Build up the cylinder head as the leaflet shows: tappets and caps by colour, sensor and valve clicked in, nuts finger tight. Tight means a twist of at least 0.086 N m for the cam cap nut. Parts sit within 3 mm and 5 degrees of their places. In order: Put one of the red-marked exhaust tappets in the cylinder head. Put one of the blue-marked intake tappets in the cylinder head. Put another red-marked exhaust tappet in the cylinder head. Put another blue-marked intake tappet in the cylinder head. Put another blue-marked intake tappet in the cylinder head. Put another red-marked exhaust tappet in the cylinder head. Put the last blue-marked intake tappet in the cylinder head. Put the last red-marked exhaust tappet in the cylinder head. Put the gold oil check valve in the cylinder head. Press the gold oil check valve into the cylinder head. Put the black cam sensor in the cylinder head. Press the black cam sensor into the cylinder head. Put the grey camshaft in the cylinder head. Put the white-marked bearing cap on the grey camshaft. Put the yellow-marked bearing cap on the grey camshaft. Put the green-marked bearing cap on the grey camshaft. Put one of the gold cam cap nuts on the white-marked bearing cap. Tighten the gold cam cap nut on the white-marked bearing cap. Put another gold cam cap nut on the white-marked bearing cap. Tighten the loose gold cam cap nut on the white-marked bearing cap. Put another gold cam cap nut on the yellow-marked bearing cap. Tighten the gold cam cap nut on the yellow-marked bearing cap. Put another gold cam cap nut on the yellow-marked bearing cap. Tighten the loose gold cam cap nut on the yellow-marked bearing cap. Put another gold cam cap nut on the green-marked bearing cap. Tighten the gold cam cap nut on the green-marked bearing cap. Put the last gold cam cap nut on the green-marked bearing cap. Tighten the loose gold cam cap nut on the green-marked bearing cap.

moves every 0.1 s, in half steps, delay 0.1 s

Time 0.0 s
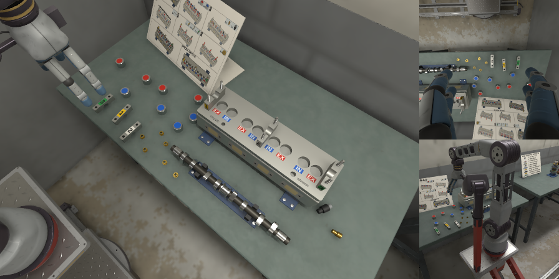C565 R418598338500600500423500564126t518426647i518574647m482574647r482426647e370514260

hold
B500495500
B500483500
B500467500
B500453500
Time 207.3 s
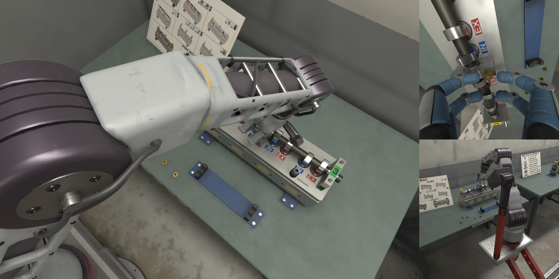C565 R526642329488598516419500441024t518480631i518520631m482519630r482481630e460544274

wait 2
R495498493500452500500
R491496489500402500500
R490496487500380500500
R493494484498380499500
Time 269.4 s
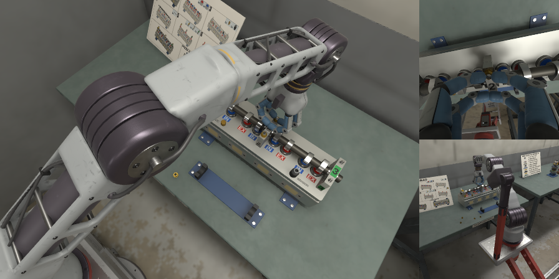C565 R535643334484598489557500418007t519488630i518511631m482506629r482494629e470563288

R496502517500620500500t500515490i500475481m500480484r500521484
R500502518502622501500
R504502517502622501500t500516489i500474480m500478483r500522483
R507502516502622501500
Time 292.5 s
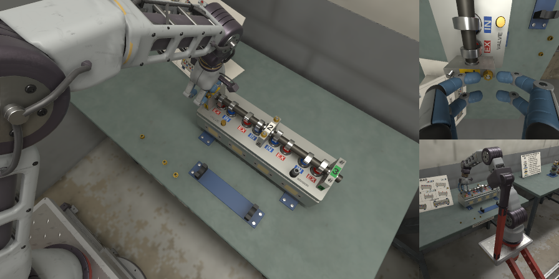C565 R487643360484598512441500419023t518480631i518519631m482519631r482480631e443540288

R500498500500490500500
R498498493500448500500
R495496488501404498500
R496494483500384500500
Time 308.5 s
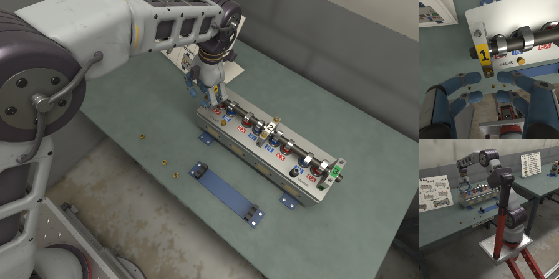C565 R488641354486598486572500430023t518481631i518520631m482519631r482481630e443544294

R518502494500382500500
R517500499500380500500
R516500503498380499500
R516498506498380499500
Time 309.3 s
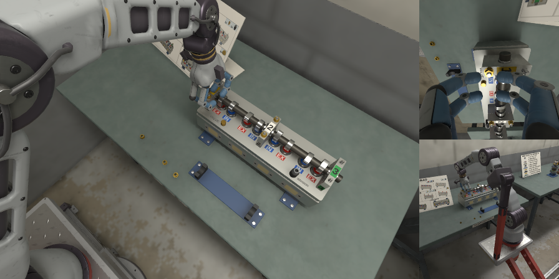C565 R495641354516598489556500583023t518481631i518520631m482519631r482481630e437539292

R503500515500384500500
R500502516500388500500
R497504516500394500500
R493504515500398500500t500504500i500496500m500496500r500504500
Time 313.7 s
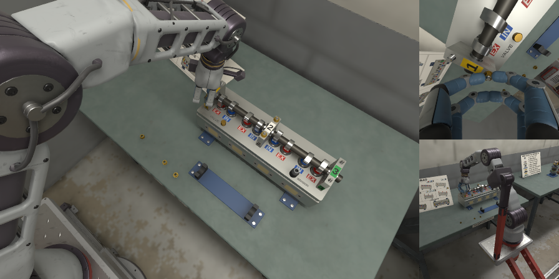C565 R487643358481598504479500402007t517487630i518510631m482505629r482495629e444542290

R501504508500544500500i502468470m500472474r500528475
Rt501512493i502482488m500484490r500516490
Rt500500499i500499500m500499500r500501500
Rt500499499i500500501m500500501r500500501
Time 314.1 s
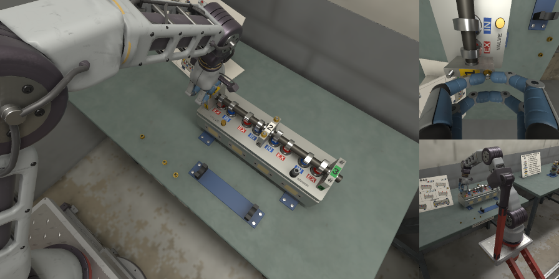C565 R487642360485598512441500419007t516486632i518510630m482505629r482495629e442540288

Ri500501500m500500499r500500499
Rt500498500m500500499r500500499
Rt500498500i500502500m500501499r500499499
Rt501494500i500506500m500505499r500495499
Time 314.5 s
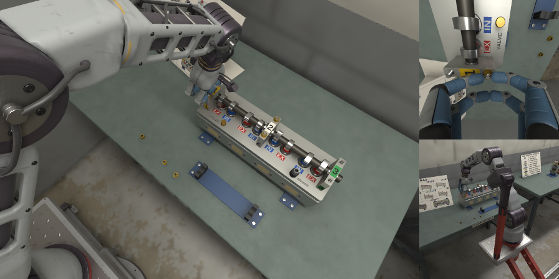C565 R487643360484598511441500419010t516485631i518511630m482507630r482493630e442540289

Rt501492499i500510500m500512500r500489500
Rt501496500r500489501
Rt501499500i500504500
Rt501502500i500500501
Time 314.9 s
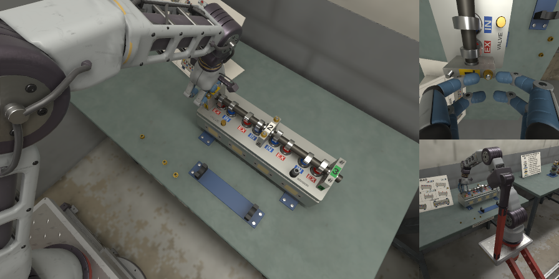C565 R487643360484598511441500419026t517478631i518520630m482516630r482484630e443540289

Ri500499500
Rt501502499i500499500
Rt500501500
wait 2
R496492499500492500500
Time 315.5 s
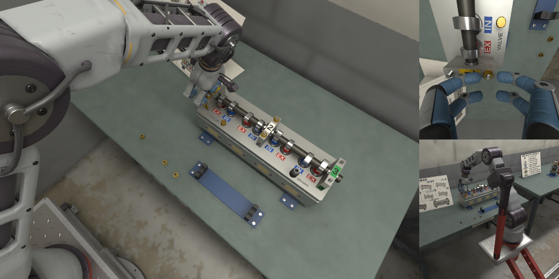C565 R487643360484598512441500419023t518480631i518520631m482519630r482481630e443540289

R490484497500482500500t500499500i500501500m500501500r500499500
R477484494500462500500
R465490489498444499500r500499500
R453498484500424497500
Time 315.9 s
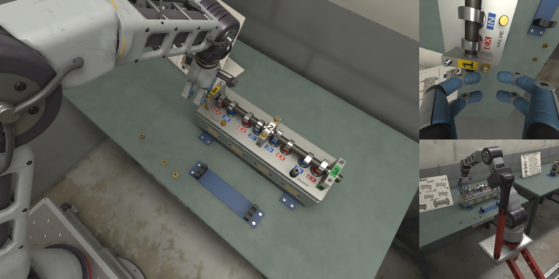C565 R483640359482598508459500409025t518479631i518520631m482520630r482480630e441539288

R446502483500412497500
R442508482500404497500
R440510481500402497500
R440514481501402498500
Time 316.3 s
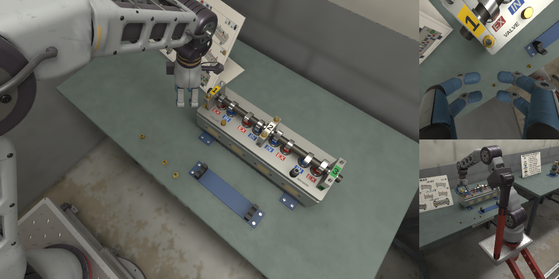C565 R472641355483599497522501403025t518479631i518521631m482520630r482480630e436537289

R440518481501402498500
R439522480500402497500
R439522480501402498500
R439526480501402498500
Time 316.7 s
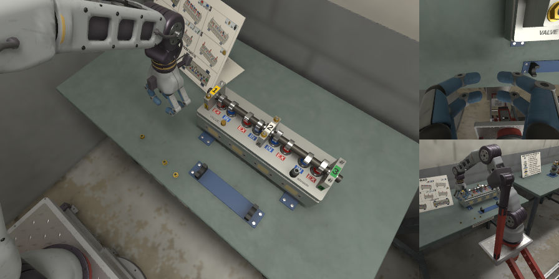C565 R459645350491599488581500441025t518479631i518521631m482520630r482480630e428533289

R441532480501402498500
R440538478503404500500
R441546480502404501500
R441554480502406501500
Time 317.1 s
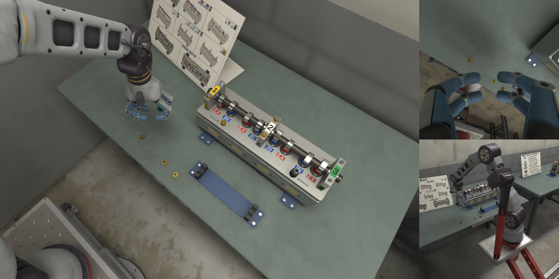C565 R447653346501599486600500509025t518479631i518521631m482520630r482480630e420531288

R444566482502412501500
R454578483503426500500
R466588487503444500500
R478582492502466501500
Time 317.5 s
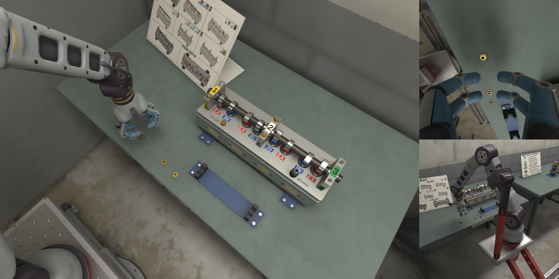C565 R437668342508599490577500563025t518479631i518521631m482520630r482480630e415531291

R490568497500484503500
R498550499
R500534500500500500500
R500516500
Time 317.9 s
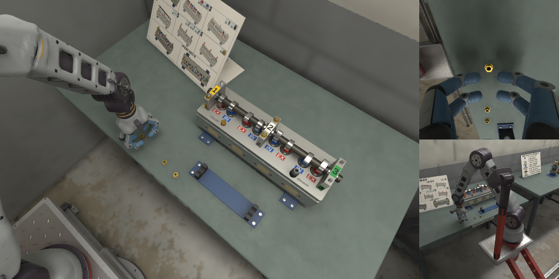C565 R435681341508599491570500572025t518479631i518521631m482520630r482480630e416538300

hold
hold
hold
R502502504500472500500
R504506508500446500500
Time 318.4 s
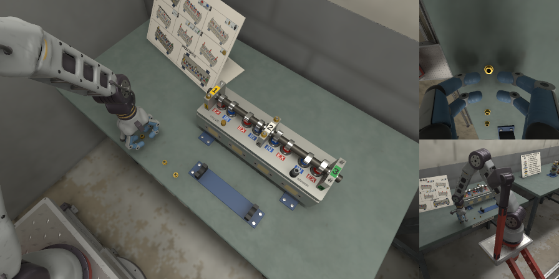C565 R435682341509599491570500572025t518479631i518521631m482520630r482480630e417539301

R505510509500434500500
R505512507500438500500
R503516505500460500500
R500518503t500502500i500498500m500499500r500501500
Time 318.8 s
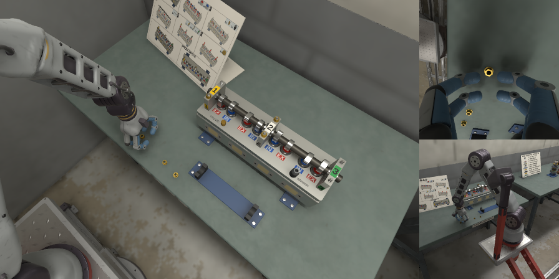C565 R436684343511599496534500594025t518479631i518521631m482520630r482480630e417540302

R500518503t500506500i500495500m500495500r500505500
R500512500501500498500
Ri500495500m500495500r500505500
R500504500500500500500t500502500i500495500m500495500r500505500
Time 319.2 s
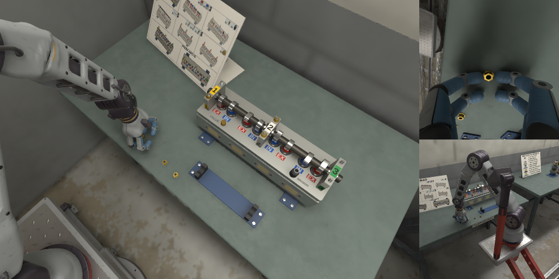C565 R436687344512599496528500596016t518484630i518517630m482517630r482483630e417542304

Rt500502500i500495500m500495500r500505500
Ri500496500m500495500r500505500
Rt500498500i500501500m500495500r500505500
Rt500498500i500501500m500495500r500505500
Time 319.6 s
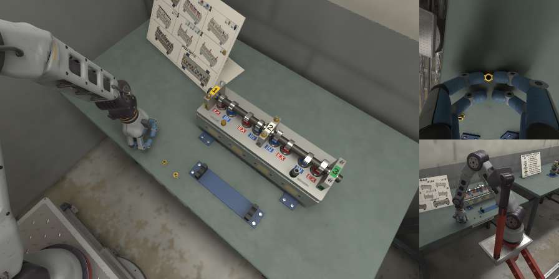C565 R436687344512599497527500596011t518486630i518513630m482511630r482489630e417542304

Rm500495500r500505500
Rt500501500i500499500m500499499r500501499
Rt500504500i500495499m500497497r500503497
Rt500506498i500492497m500494495r500507495
Ri500491497m500493496
Ri500491496
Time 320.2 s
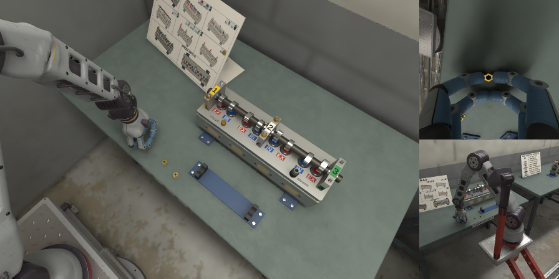C565 R436687344512599497527500596011t518486630i518513630m482506629r482494629e417542304

R501500498
R501486498t500506498
R500466500
R502440501500498500500
R506418502500492500500
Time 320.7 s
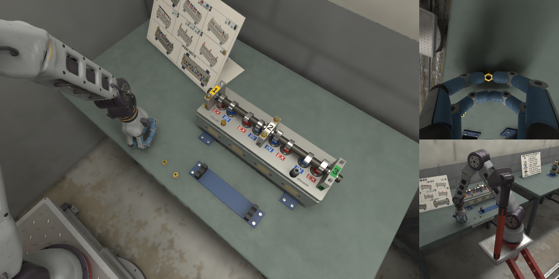C565 R436684344512599497528500596011t518486631i518513630m482506629r482494629e417540302

R518398507500480500500
R528386513500466500500
R546390520500448500500
R559400526498432499500
